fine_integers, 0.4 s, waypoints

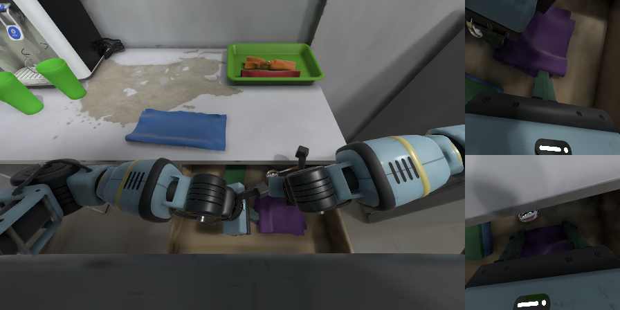R 429 -148 17, 40 -1 -92, -2 -100 1, 76. L 338 -61 17, 1 -53 -85, -100 -1 -1, 0. Base. Head 0 57. Camera 233 0 499, 54 0 -84, 0 -100 0
42887,-14757,1727,30666,-227,6427,7603,33824,-6072,1692,19134,-19071,5536,0,0,0,0,-19,10011

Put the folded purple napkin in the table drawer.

42897,-14774,1543,30655,-223,6470,7613,32424,-6269,1492,19032,-19002,5517,365,28,-37,-1,-41,9991
